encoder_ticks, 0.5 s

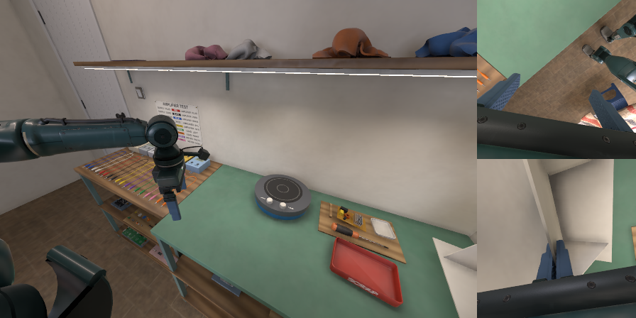R joints 118 51 -129 72 -95 96 -150, 501 -516 322, -15 -49 -86, 23 83 -51, 3. L joints 130 70 -126 122 102 -85 -13, 368 310 300, 0 0 -100, -87 -50 0, 110. Torso joints 486. Base. Camera 114 32 638, 80 30 -51, 35 -94 0
3387,2631,578,2865,969,3138,337,3,3525,2846,615,3432,3207,1076,1899,110,486,0,0,2048

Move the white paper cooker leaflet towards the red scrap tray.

3287,2683,629,2901,880,3049,287,0,3526,2848,616,3433,3207,1074,1899,110,485,0,0,2048
